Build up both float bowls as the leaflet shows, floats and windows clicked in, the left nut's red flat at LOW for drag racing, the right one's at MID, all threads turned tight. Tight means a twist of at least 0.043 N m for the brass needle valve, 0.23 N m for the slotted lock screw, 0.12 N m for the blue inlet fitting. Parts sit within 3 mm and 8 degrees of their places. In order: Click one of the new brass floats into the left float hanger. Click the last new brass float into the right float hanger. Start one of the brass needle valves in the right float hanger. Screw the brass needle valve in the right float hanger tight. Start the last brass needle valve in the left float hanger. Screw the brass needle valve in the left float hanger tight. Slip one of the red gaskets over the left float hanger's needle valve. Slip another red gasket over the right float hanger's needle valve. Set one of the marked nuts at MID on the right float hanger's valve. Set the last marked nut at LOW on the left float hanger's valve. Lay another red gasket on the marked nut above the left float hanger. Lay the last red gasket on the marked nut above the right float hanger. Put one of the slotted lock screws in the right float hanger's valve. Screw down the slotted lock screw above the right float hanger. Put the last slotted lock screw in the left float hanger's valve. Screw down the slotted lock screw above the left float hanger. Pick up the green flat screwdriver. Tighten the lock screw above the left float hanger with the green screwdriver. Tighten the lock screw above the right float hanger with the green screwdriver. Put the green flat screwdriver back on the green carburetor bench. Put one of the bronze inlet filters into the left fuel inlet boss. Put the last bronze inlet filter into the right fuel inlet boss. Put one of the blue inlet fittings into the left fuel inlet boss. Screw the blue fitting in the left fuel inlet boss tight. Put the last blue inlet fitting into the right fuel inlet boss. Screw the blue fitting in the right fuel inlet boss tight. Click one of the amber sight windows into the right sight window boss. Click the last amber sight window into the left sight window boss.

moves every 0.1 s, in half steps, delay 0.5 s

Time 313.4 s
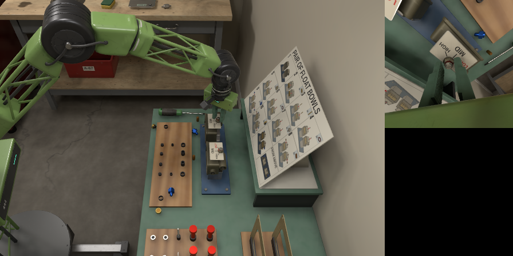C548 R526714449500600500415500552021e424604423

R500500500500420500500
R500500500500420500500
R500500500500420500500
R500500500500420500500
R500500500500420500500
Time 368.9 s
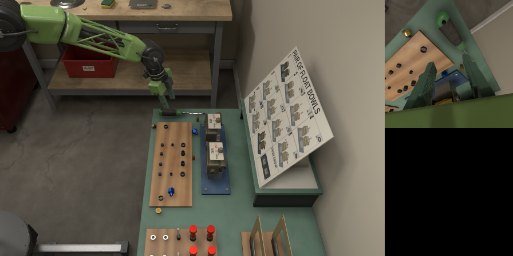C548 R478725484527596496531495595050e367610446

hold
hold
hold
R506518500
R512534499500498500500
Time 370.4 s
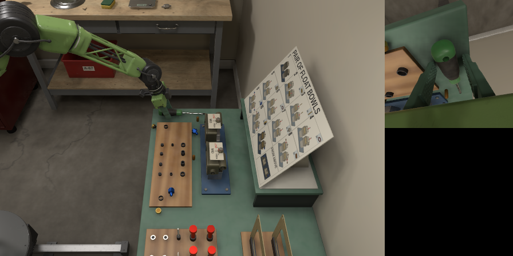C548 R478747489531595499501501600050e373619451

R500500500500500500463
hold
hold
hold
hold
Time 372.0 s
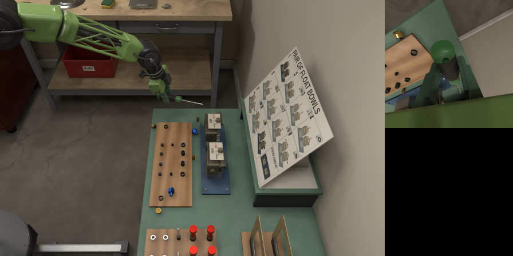C548 R478721489526596507525486596033e367609446

R545428447542548525500
R554436436544546527500
R560440432544544527500
R563444428544542529500
R563446428546538529500
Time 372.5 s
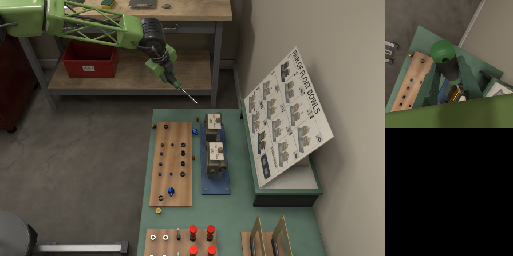C548 R480692486517593532572466561033e364601433

R572448431548534527500
R578452441550528527500
R584468460545520521500
R587484480543514515500
R582492495539508511500
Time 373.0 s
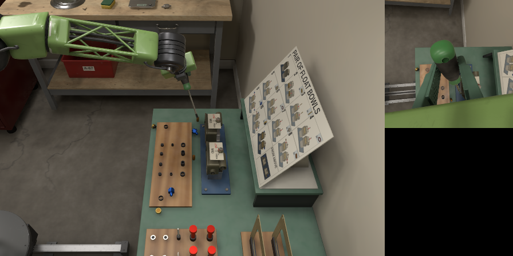C548 R496674468513578561596475511033e373606415

R572500495532504504500
R556506500526502500500
R534518504516500499500
R516526503
R504514500
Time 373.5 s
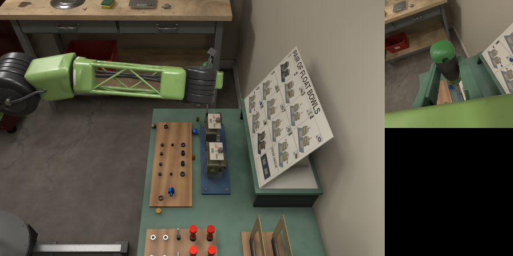C548 R517664457514550585599497485033e390627399

hold
hold
hold
R499502488502508500500
R498504476502516500500
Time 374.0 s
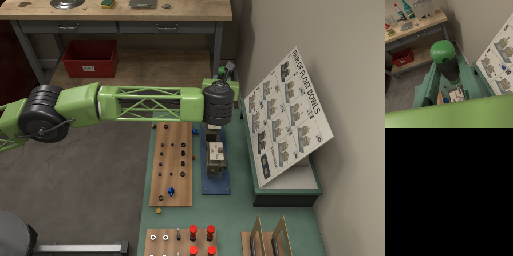C548 R528667457515536592599500484033e403650396

R497500480
R500502494498504500500
hold
hold
R500500500
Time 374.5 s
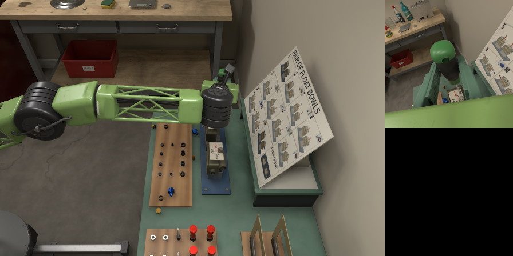C548 R528668456517536592598500482033e401647396

hold
R500500500
hold
R500502500
hold
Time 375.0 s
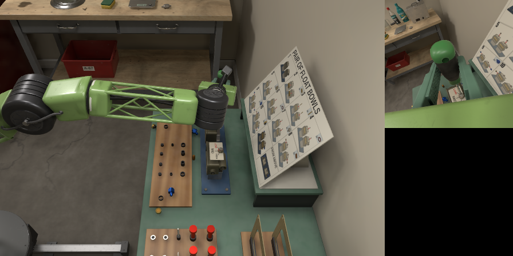C548 R527668453522536591597500476033e398640395

hold
hold
hold
R500498498
hold
R500500498
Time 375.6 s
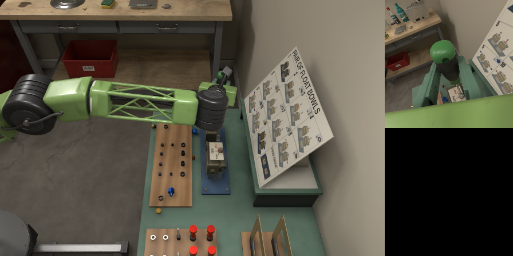C548 R527668454522536591597500476033e398640395

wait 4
R500498500
hold
R500498498
hold
R500498500
hold
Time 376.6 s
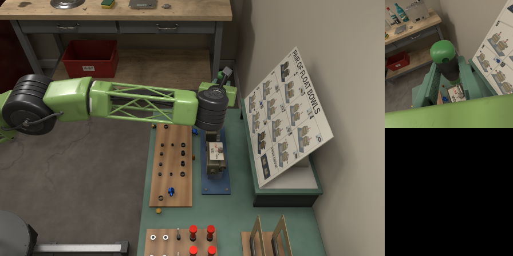C548 R527668453522536591597500476033e398640394

R500500500
R500500498
R500500498502500500500
hold
hold
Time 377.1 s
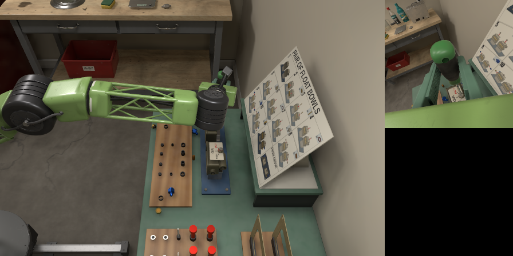C548 R527668453522536591597500477033e398640394

hold
hold
R500502500
R500504500
R500506500
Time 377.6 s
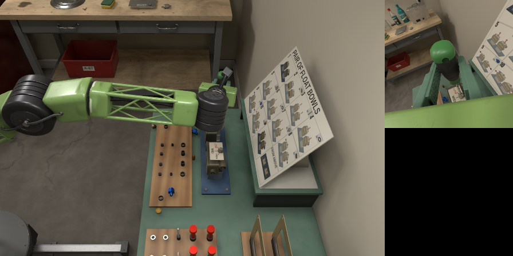C548 R527668453522535591597500476033e398640394

hold
R500506500
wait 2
R500500502
R500494502
R500492500
hold
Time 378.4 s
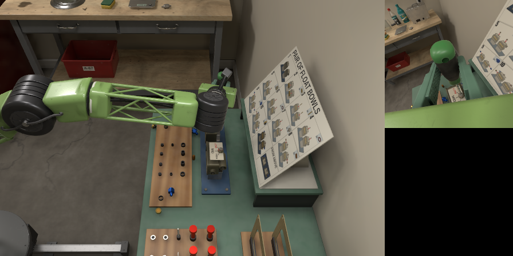C548 R527669453522535591597500476033e398640394

hold
hold
hold
hold
R498500498502500500500
hold
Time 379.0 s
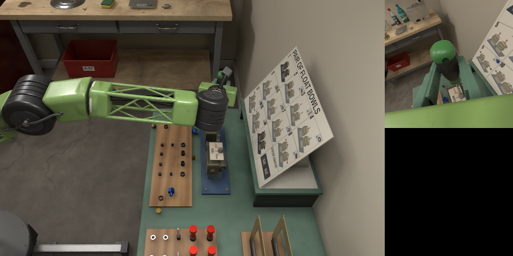C548 R527668453522535591597500477033e398640394

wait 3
R500502500
R500504500
R500506500
R500506500
R500504500
R502506500
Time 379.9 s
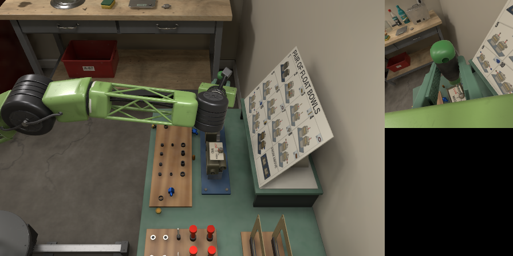C548 R527668453522534591597500477033e398640394

hold
R500508502
R500508502
hold
R502506502
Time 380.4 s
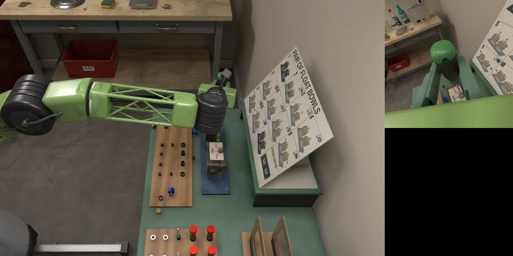C548 R527669452522534591597500477033e398640394

R502500502
R502494502
R500492500
hold
hold
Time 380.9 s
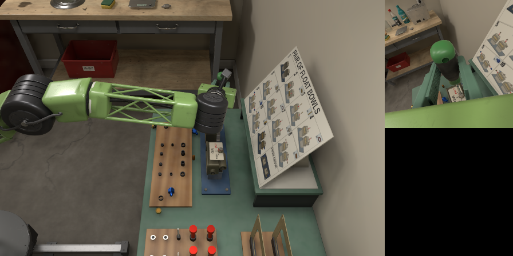C548 R527669452522534591597500476033e398640394

hold
hold
R500500498
hold
hold
